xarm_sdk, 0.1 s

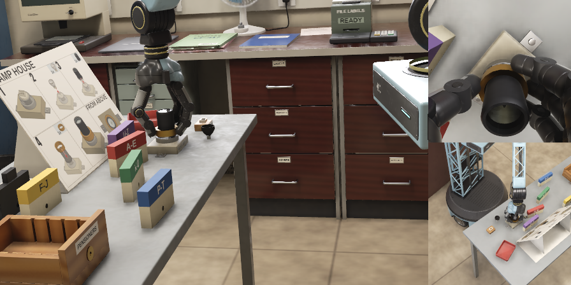R 642 -385 859, 0 0 -100, -92 -38 -1, 50, tips 0 -33 176, 30 21 176, 0 41 178, -30 30 178. Camera 492 1342 1337, 1 -96 -29, -100 1 -8
arm.set_servo_cartesian([642.2, -385.4, 858.5, -179.6, 0.1, -67.6])
arm.set_gripper_position(281)
arm.move_thumb(0.0, -33.0, 175.7)
arm.move_index(30.3, 20.5, 175.6)
arm.move_middle(0.0, 40.8, 178.0)
arm.move_ring(-30.3, 30.2, 177.9)

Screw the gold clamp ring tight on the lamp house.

arm.set_servo_cartesian([640.2, -387.5, 858.4, -179.8, 0.0, -81.7])
arm.set_gripper_position(199)
arm.move_thumb(0.0, -7.6, 167.4)
arm.move_index(30.3, 18.6, 174.6)
arm.move_middle(0.0, 25.2, 175.1)
arm.move_ring(-30.3, 15.8, 174.0)
